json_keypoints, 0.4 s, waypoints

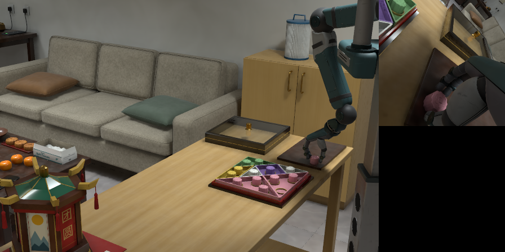R 279 212 36, 4 -4 -100, 70 72 0, 39, tips 15 20 124, 21 73 125, 4 74 125. Base. Camera -1663 601 834, 94 5 -33, 6 -100 1
{"arm": {"points": [274.3, 216.5, 156.3, 258.1, 191.1, 36.5, 299.1, 233.2, 36.4], "thumb": [14.8, 19.8, 123.8], "index": [21.3, 73.3, 125.1], "middle": [4.1, 73.7, 125.0]}, "base": [0.0, 0.0, 0.000]}

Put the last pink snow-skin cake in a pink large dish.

{"arm": {"points": [274.1, 216.8, 156.5, 262.9, 196.2, 36.7, 294.2, 228.2, 36.6], "thumb": [16.3, 27.8, 124.5], "index": [21.2, 66.1, 125.5], "middle": [4.2, 67.5, 125.4]}}
